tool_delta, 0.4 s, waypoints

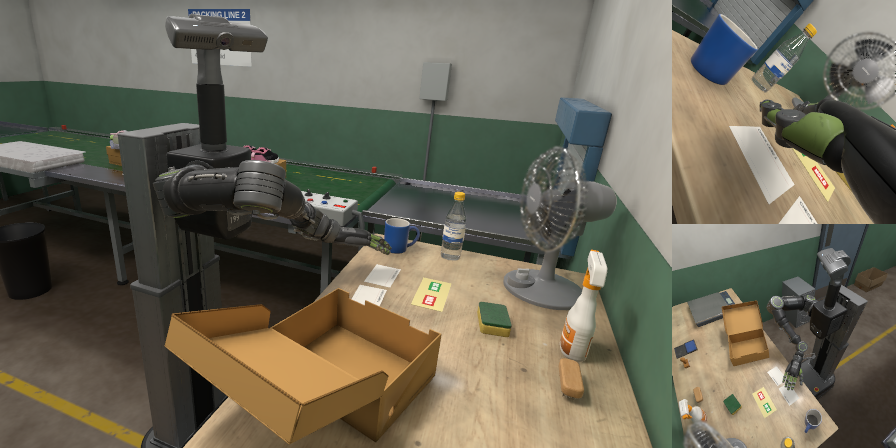R 103 518 1083, 37 93 8, 90 -38 20, 34, tips 65 70 87, 27 118 101, 6 123 105, -14 113 105, -34 105 85. Camera 1427, 2 36 93, 100 -4 0

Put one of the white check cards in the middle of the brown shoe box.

R500491520498500500496t507505490i500501500m500500500r499506496l500501499
